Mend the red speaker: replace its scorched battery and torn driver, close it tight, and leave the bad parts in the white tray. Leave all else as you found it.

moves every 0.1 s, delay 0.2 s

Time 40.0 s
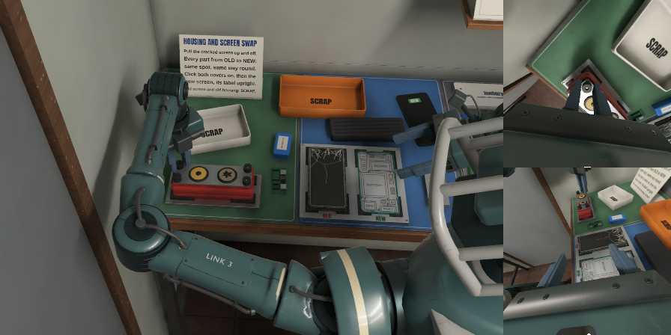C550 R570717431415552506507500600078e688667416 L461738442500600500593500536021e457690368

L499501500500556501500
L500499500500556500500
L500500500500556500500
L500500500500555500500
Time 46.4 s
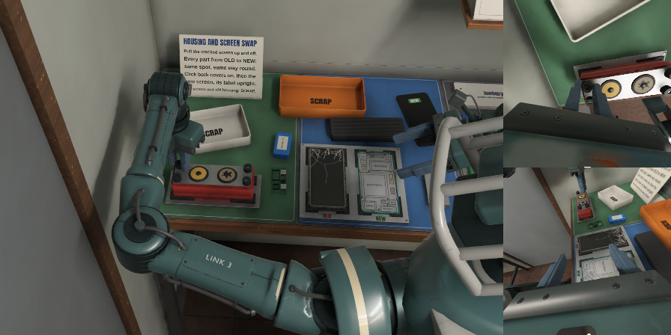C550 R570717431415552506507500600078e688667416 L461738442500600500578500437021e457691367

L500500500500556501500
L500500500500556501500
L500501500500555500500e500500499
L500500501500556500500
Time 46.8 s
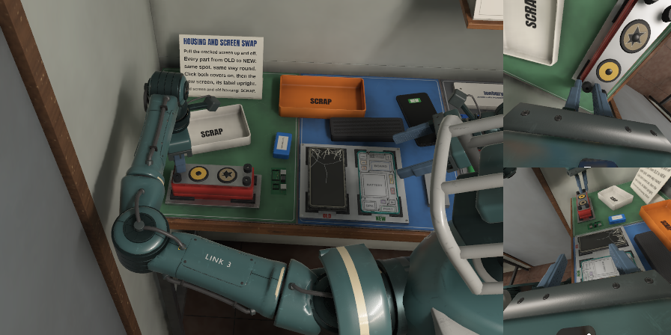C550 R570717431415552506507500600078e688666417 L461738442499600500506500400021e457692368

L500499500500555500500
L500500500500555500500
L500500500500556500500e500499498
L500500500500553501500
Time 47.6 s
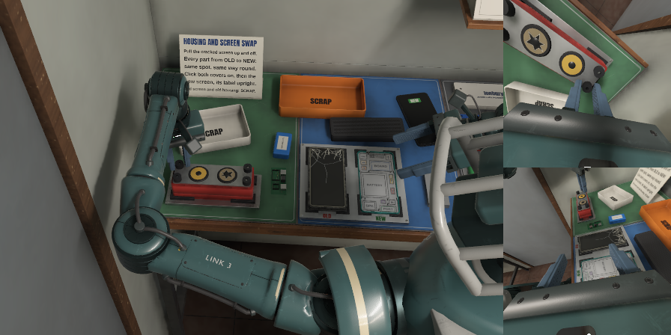C550 R570717431415552506507500600078e688667416 L461738442500600500405500469018e457692368

L500501500500446500500e500498498
L500501500500445500500
L500500500500444499490
L500500500500444499500
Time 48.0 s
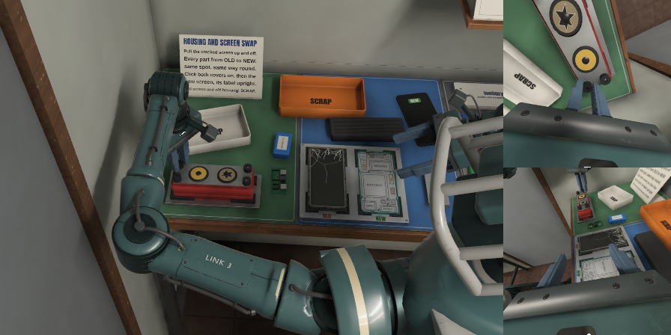C550 R570717431415552506507500600078e688667416 L461738442500600500450500414017e457691368

L500501500500444500500e500498498
L500501500501444500500
L500501500501444500500
L500501500500445500500e500499498
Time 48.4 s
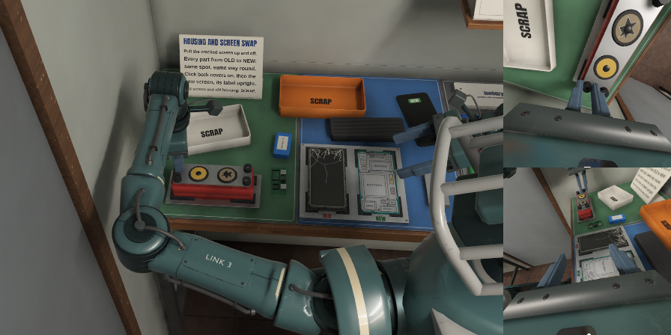C550 R570717431414551506507500600078e688667416 L461738442500600500531500405016e457691368

L500501500500444500500
L500501500501444500500
L500501500501444500500
L500501500501444500500e500497499
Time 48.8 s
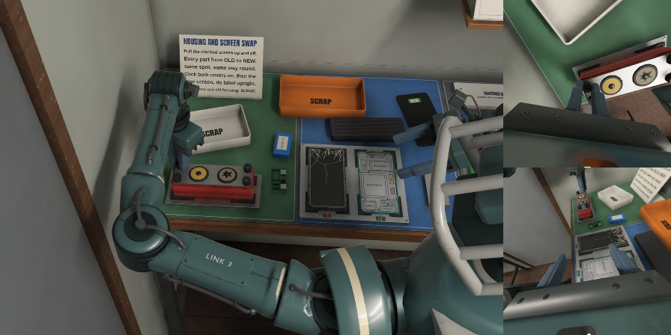C550 R570717431415552506507500600078e688667416 L461738442500600499591500459016e457691368

L500501500501444500500
L500501500500444500500
L500501500500445499500
L500500500501445499500e500497500
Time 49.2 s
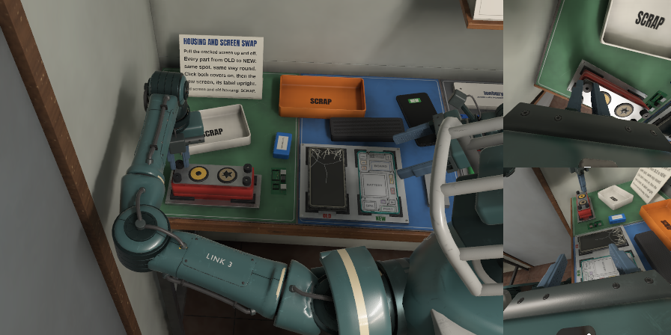C550 R570717431415552506507500600078e688667416 L461738442500600500591500541016e457691368

L500501500501444500500
L500501500500443500500
L500501500500444499500
L500500500501445499500
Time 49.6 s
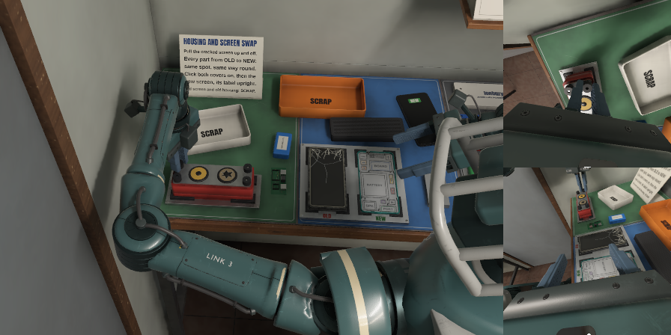C550 R570717431415552506507500600078e688667416 L461738442500600499531501595016e457690368

L500501500501445500500e500497498
Re500499500 L500501500501444500500
L500501500501444500500
L500501500501448500500
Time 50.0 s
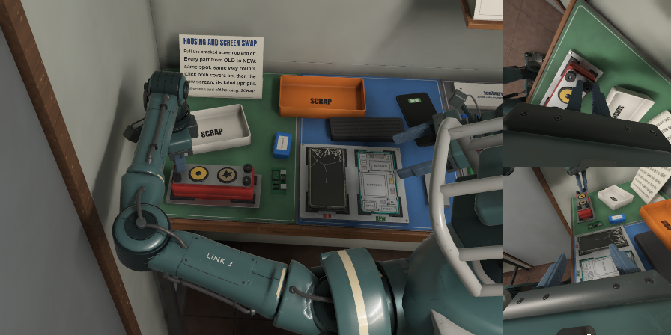C550 R570717431415552506507500600078e688667416 L461738442500600500451500587016e457689368

L500501500500468500500
L500501500500488500500
L500501500501498500500
hold
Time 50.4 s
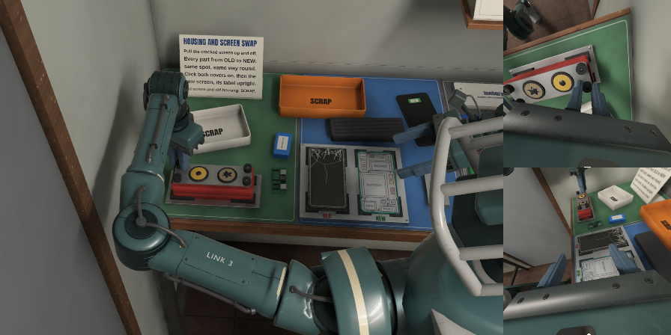C550 R570717431415552506507500600078e688667416 L461738442500600500415500553016e457689368

L500501500500504500510
L500501500500524500505
L500500500501544500500
L500499500501554500500
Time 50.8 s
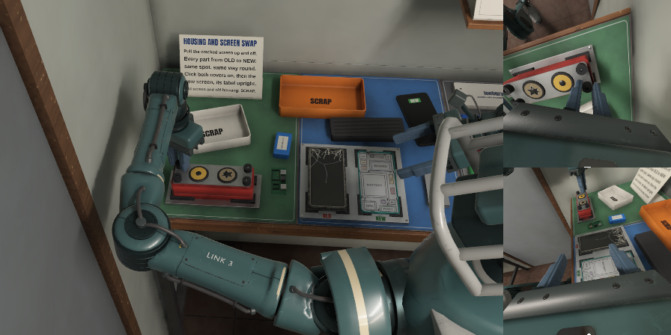C550 R570717431415552506507500600078e688667416 L461738442500600500423501564024e457690368

L500500500500556501500e500498499
L500500501500555501500
L500499501500556500500
L499500500499556500500
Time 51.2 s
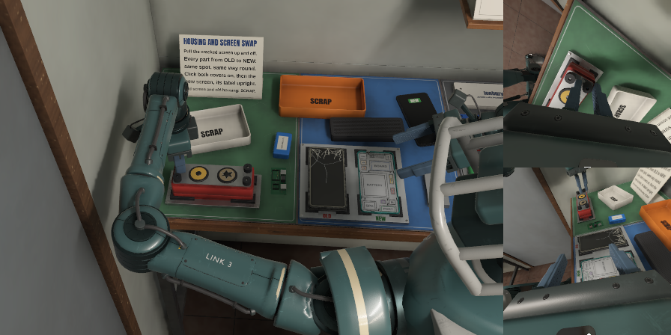C550 R570717431414551506507500600078e688667416 L461738442500600500494500600021e457690367

L500500500500555501500
L500500500500556501500e500499499
L500500499500556500500
L500500500500555500500
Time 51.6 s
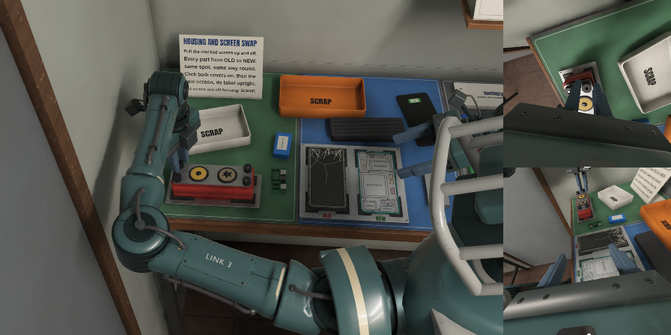C550 R570717431415552506507500600078e688667416 L461738442500600500571500571021e457691367

L500501500499555500500
L500500500499556501500e501497502
L500500500500556501500
L500499500500556500500
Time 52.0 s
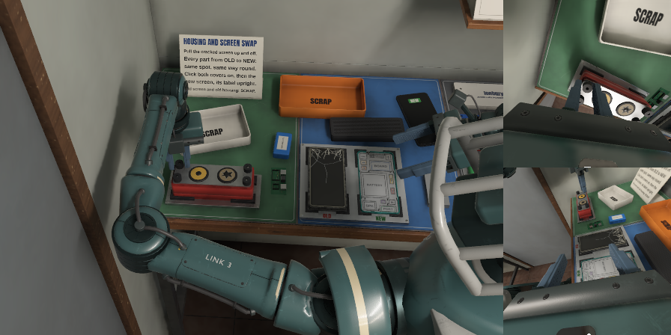C550 R570717431415552506507500600078e688667416 L461738442500600499600500495021e457691368

L500500500500556500500
L500500500500556500500
L500500500500555500500e500499500
L500500500500555501500
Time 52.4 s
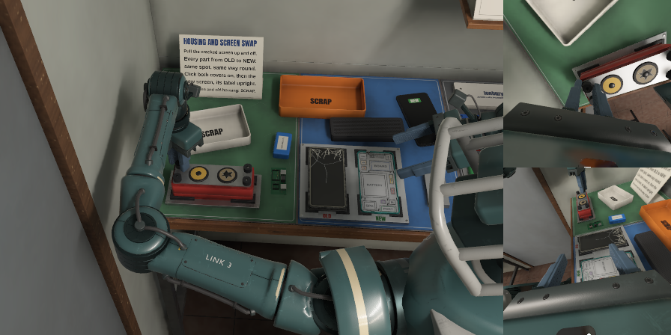C550 R570717431415552506507500600078e688667416 L461738442500600500563500422021e457692368

L500500500500556501500
L500501500500556500500
L500500500500556500500e500499500
L500500500500556501500
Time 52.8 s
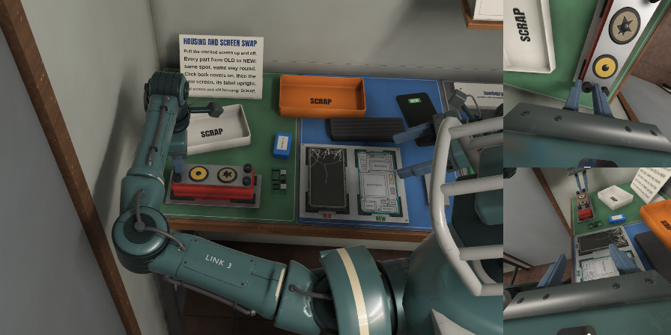C550 R570717431415552506507500600078e688667416 L461738442500600500485500401021e457692368

L500500500500555501500
L500500500500556500500
L500500500500551500500e500498500
L500500500500532500500
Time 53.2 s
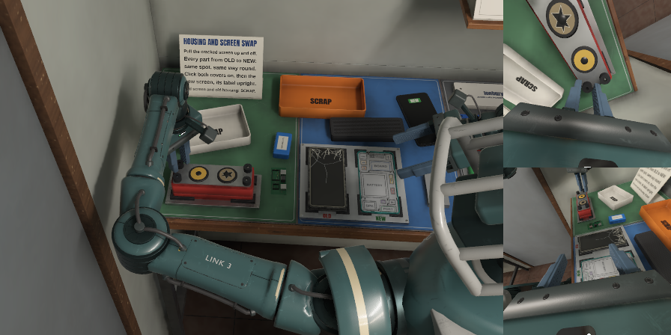C550 R570717431415552506507500600078e688667416 L461738442500600500416500445021e457692368

L500500500500508500489
L500500500500479500500
L500500500500456500500
L500500500500446500500
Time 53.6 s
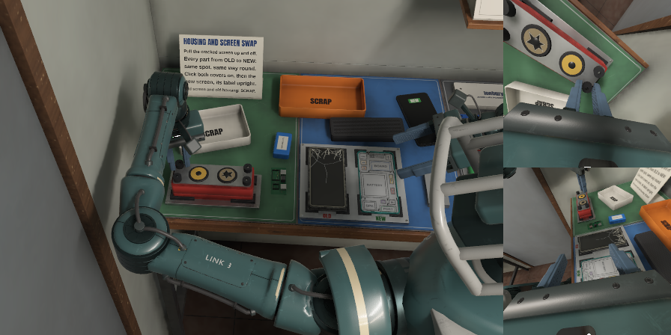C550 R570717431415552506507500600078e688667416 L461738442500600500409500458017e457692368

L500500500500444500500e500499499
L500500500500443500500
L500500500500444500492
L500500500500445499500e500498499
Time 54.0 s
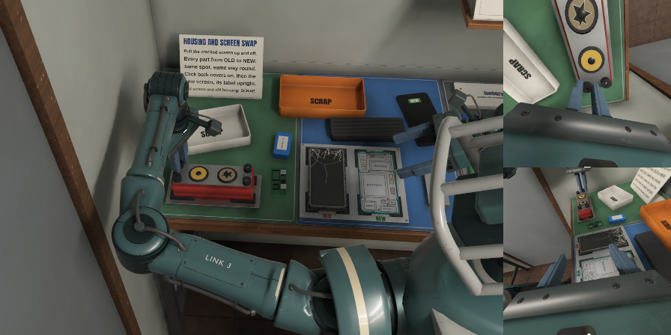C550 R570717431415552506507500600078e688667416 L461738442500600500470500405016e457692368

L500500500500444499500
L500500500500444500500
L500500500500445500500
L500500500501444500500e500498498
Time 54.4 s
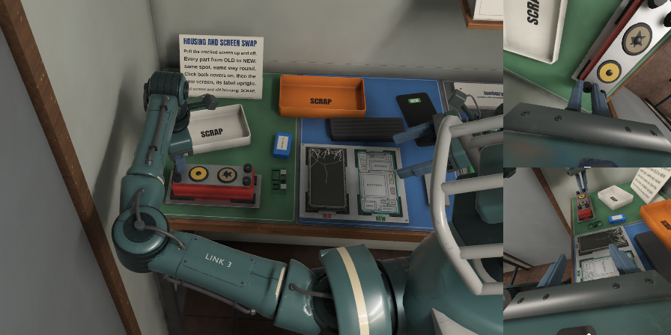C550 R570717431415552506507500600078e688666417 L461738442500600500550500413016e457691368

L500500500501443500500
L500500500500444500500
L500500500500444500500e500499499
L500500500501444500500
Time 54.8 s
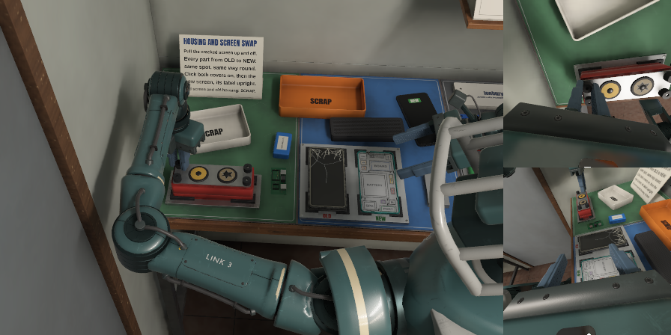C550 R570717431415552506507500600078e688667416 L461738442500600499598500479016e457691368

L500500500501444500500
L500500500500445500500e500499498
L500500500500444500500
L500500500501444500500
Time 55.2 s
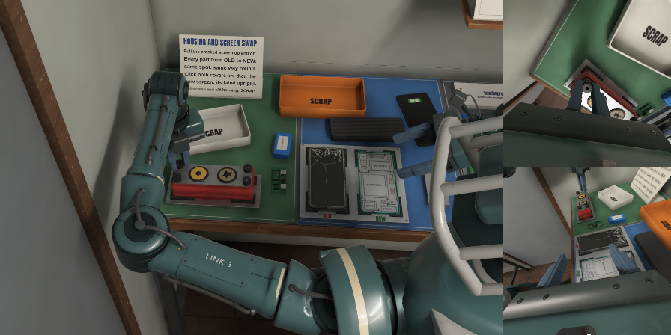C550 R570717431415552506507500600078e688667416 L461738442500600499582500558016e457691368

L500500500501445500500e500497498
L500500500501444500500
L500500501500443499500
L500500500500444499500
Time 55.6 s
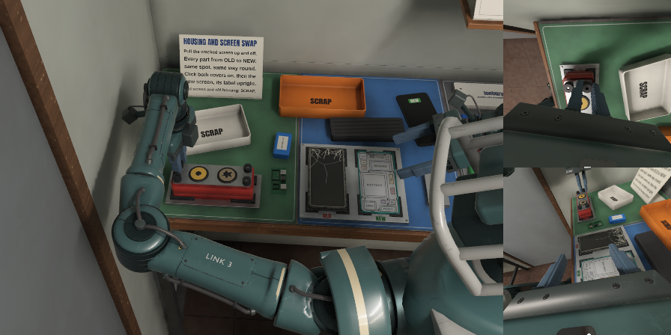C550 R570717431415552506507500600078e688667416 L461738442500600500511500599016e457690367

L500500500500445500500e500498499
L500500500500444500500
L500499500500448500500
L500499500500468500500
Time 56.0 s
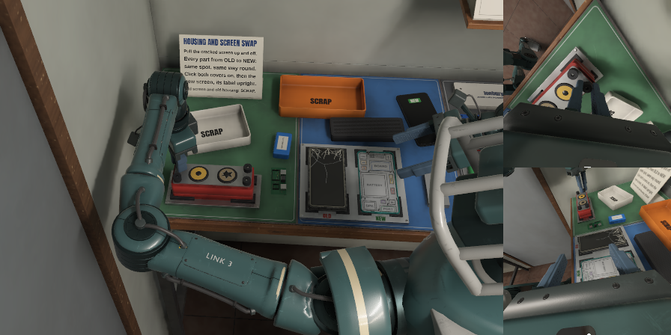C550 R570717431414551506507500600078e688667416 L461738442500600500433500575016e457690368

L500497500500488500500
hold
hold
hold
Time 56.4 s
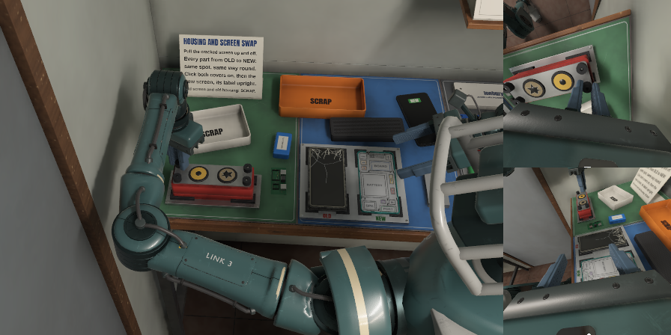C550 R570717431415552506507500600078e688667416 L461737442500600500415500552016e457690368

L500499500
L500498500
L500496500
L500495501500501500500
L501492503500503500500
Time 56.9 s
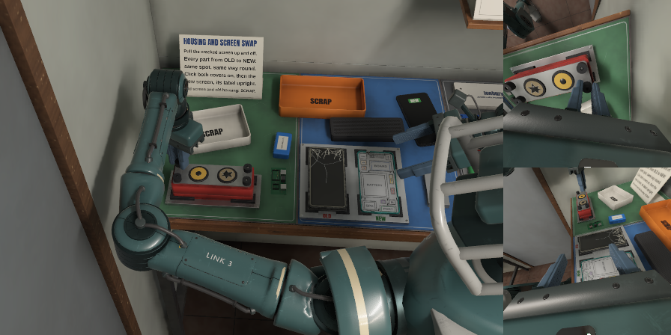C550 R570717431415552506507500600078e688667416 L461736442500600500415500552016e457689368

L502491504500509500500
L502493505500524500500e503494504
L502497505500538500500
L502499505500546500500
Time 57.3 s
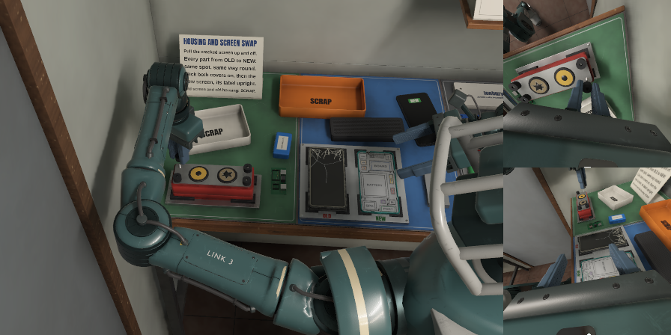C550 R570717431415552506507500600078e688667416 L462733444500600500426500567016e458688369

L502501506500548500500
L502502507500550500500
L503502507500550500500e503497506
L502502507500549501500
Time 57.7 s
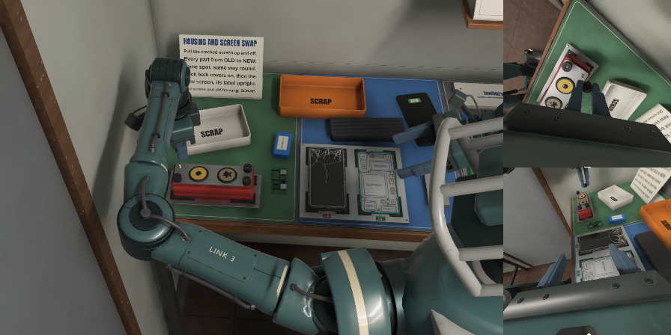C550 R570717431415552506507500600078e688667416 L463733446500600500488500599016e459688372

L503501507501550501500
L503502506500550500500
L502502506500550500500
L502504508500550500500
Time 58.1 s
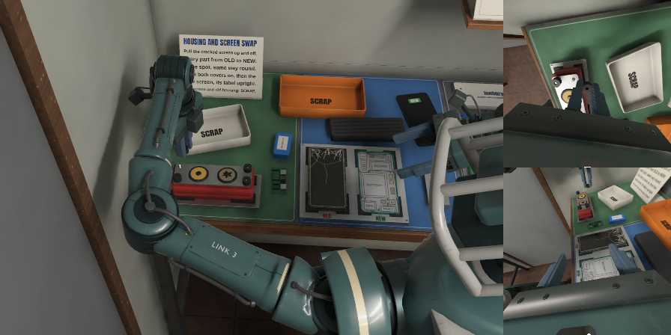C550 R570717431415552506507500600078e688667416 L464734449500600500558500582016e460688375

L503507509500550500500e504499510
L504518509500548501500
L503527507500543501500
L501528504500528500500
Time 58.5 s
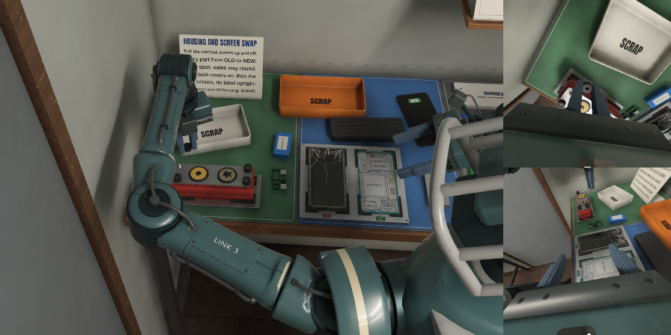C550 R570717431414551506507500600078e688667416 L465738453500600500598500521016e462689378

L501524502500514500500
L501517501500505500500
L500511500
L499506500
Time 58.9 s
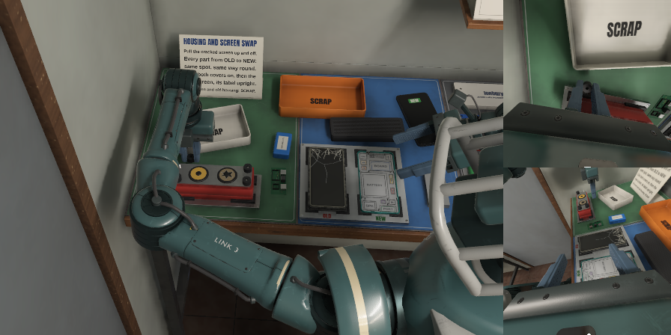C550 R570717431415552506507500600078e688667416 L466748454500600500600500493016e462693379

L500503500
hold
hold
hold
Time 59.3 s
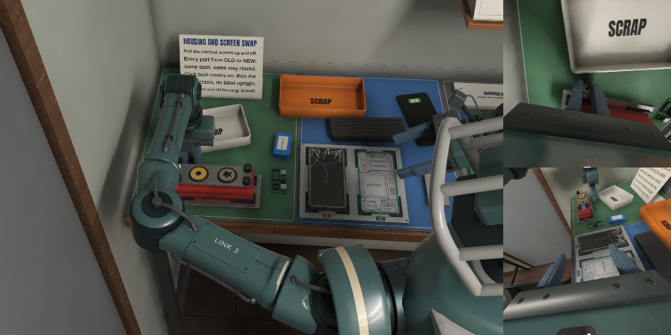C550 R570717431415552506507500600078e688667416 L466750454500600500600500494016e462694379

L500503500
L500506500
L499507500
L499505500500500500510
L500503500500500500509
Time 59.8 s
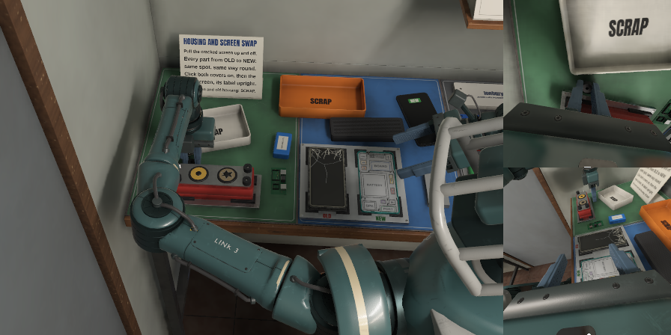C550 R570717431415552506507500600078e688667416 L466752454500600500600500494016e462695379

hold
hold
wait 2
L500497500
L500495500
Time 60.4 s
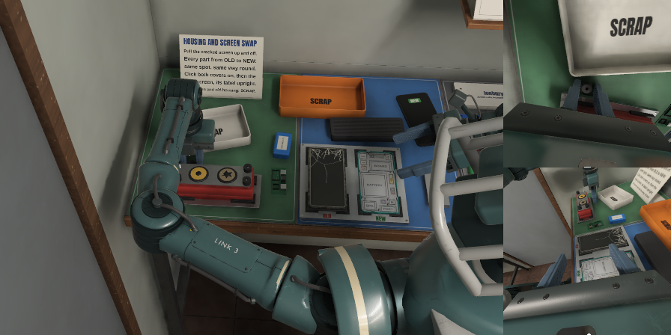C550 R570717431415552506507500600078e688667416 L466753454500600500600500494025e462695379

L500490500
L500485500500500500497
L500478499500502500500
L499473498500507500500e500488497
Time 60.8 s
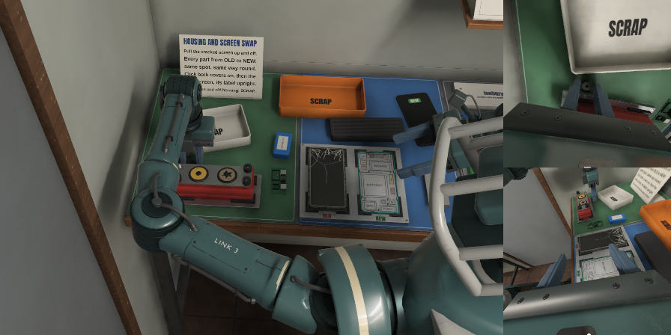C550 R570717431415552506507500600078e688667416 L466748454500600500600500494024e462694379

L498472493500519500500e498489493
L497476489500533500500e497490491
L497485488500544500500
L498492489500550501500
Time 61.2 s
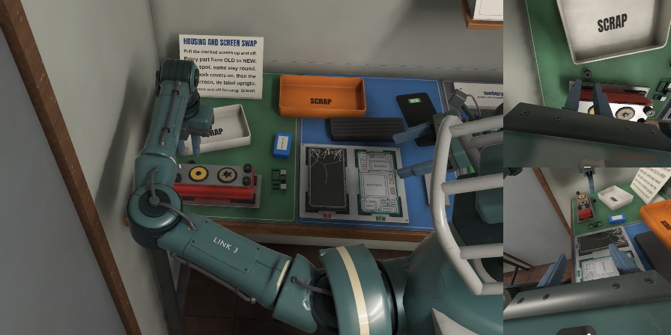C550 R570717431415552506507500600078e688667416 L465737451500600500594500466022e461689377

L497497489500551501500
L497499487499552500500
L497498487499553500500e496500489
L497498487500553501500e495500487
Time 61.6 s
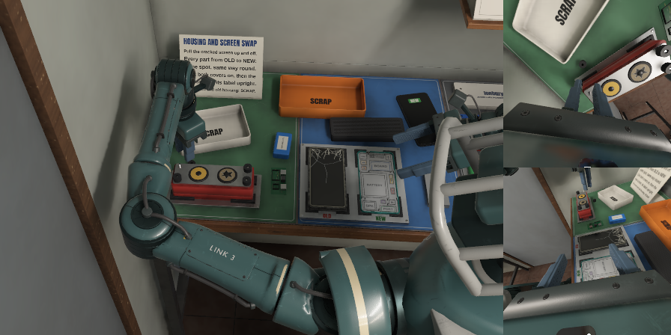C550 R570717431415552506507500600078e688667416 L464735446500600500545500411022e459690372

L497498487500552500500e495502486
L496499487500553500500e496501489
L496499487500552500500
L497497487500552501500
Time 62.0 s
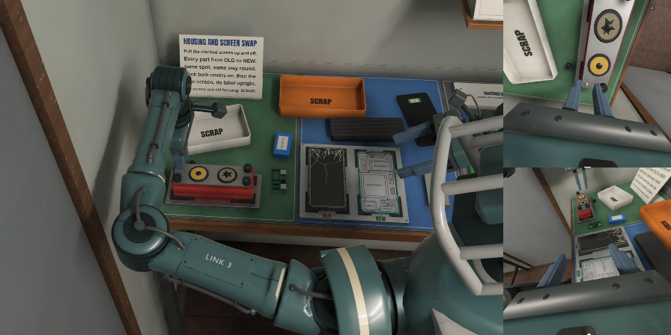C550 R570717431415552506507500600078e688667416 L462734440500600500468500405022e457691366

L497497487500550501500
L498498489499546500500
L498499492499535500500
L499500495500522500500
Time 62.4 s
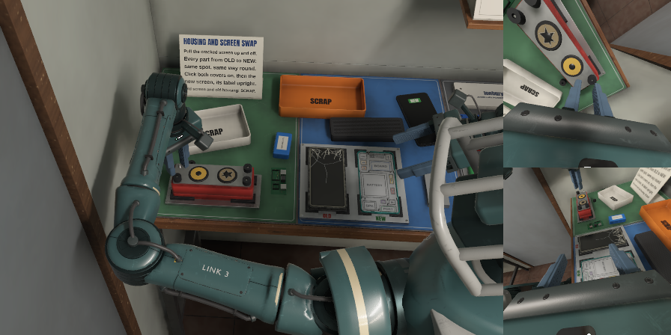C550 R570717431415552506507500600078e688667416 L461733435500600500412500452022e455692362

L499500497500511500500
hold
hold
hold
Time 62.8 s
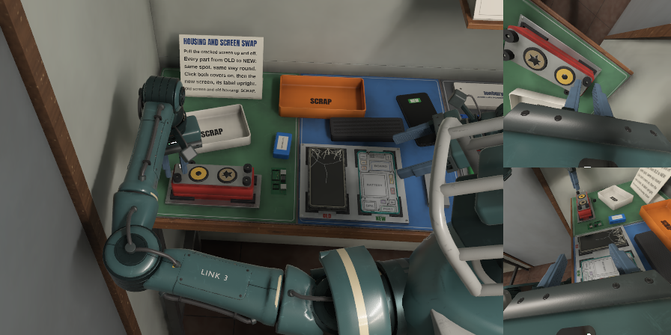C550 R570717431415552506507500600078e688667416 L460733434500600500404500471022e455693360

L500503500500501500500
L501507500500502500500
L501510500500502500500
L500511500e500498499
L500510500e500498499
